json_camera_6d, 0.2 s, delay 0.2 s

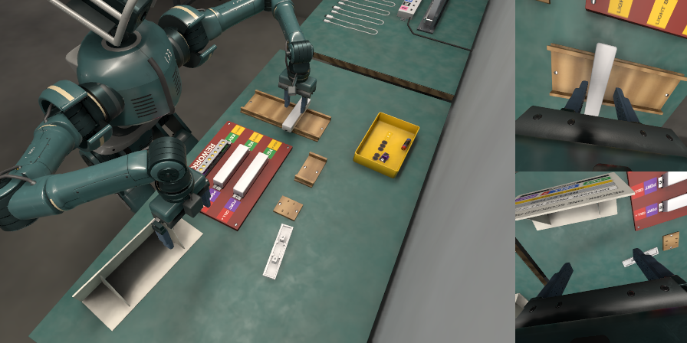R -149 107 787, 1 61 79, 56 -66 50, 110. L 125 -219 1238, 0 61 79, -87 -39 31, 48. Base. Camera 1682, -1 -61 -79
{"right": {"position": [-0.149, 0.107, 0.787], "rotation": [-0.826, -0.442, 0.350, 0.564, -0.659, 0.498], "gripper": 0.110}, "left": {"position": [0.125, -0.219, 1.238], "rotation": [-0.497, 0.689, -0.528, -0.868, -0.392, 0.306], "gripper": 0.048}, "base": [0.000, 0.000, 0.000]}

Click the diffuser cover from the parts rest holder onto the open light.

{"right": {"position": [-0.149, 0.107, 0.787], "rotation": [-0.826, -0.442, 0.350, 0.564, -0.659, 0.499], "gripper": 0.110}, "left": {"position": [0.134, -0.219, 1.246], "rotation": [-0.497, 0.692, -0.524, -0.867, -0.390, 0.309], "gripper": 0.048}, "base": [0.000, 0.000, 0.000]}
